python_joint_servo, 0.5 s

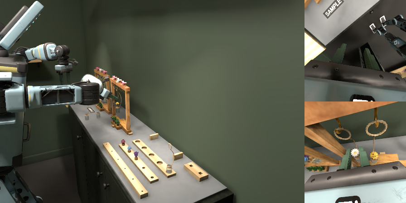R joints 96 1 -95 82 30 -68 -91, 593 108 165, 81 19 -56, 17 -98 -10, 21. L joints 135 74 -110 122 -75 96 -3, 348 362 236, -1 -1 -100, -76 -65 2, 51. Torso joints 503. Base. Camera 107 -1226 602, 47 83 -31, 87 -49 1
right.servo_j([1.680, 0.022, -1.660, 1.431, 0.527, -1.193, -1.591])
right.gripper.move(0.021)
left.servo_j([2.356, 1.300, -1.914, 2.123, -1.303, 1.684, -0.056])
left.gripper.move(0.051)
torso.move(0.503)
base.move(0.000, 0.000, 0.000)

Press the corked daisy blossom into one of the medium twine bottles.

right.servo_j([1.680, 0.025, -1.660, 1.438, 0.525, -1.195, -1.588])
right.gripper.move(0.036)
